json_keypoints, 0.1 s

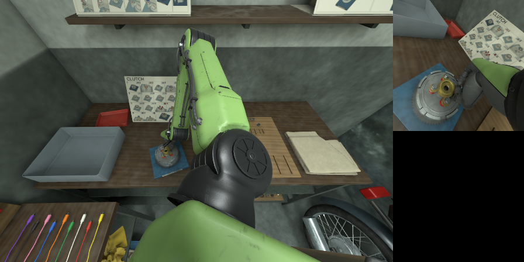R 369 -350 95, -1 7 -100, 88 -47 -4, 0, tips 18 35 106, 19 56 108, 6 44 63, -10 43 56. Base. Head -66 52. Camera 81 -69 704, 25 -56 -79, -91 -41 0
{"arm": {"points": [369.6, -357.5, 214.4, 360.1, -344.9, 95.0, 377.7, -354.4, 94.3], "thumb": [17.7, 35.1, 106.5], "index": [18.6, 55.5, 108.1], "middle": [6.3, 44.4, 62.9], "ring": [-9.8, 42.6, 55.5]}, "base": [0.0, 0.0, 0.000], "head": [-1.153, 0.909]}

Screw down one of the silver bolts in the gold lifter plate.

{"arm": {"points": [368.2, -359.1, 214.2, 359.9, -344.7, 94.9, 377.2, -354.6, 94.2], "thumb": [17.7, 34.1, 106.5], "index": [18.6, 56.5, 108.1], "ring": [-9.8, 42.6, 55.4]}}
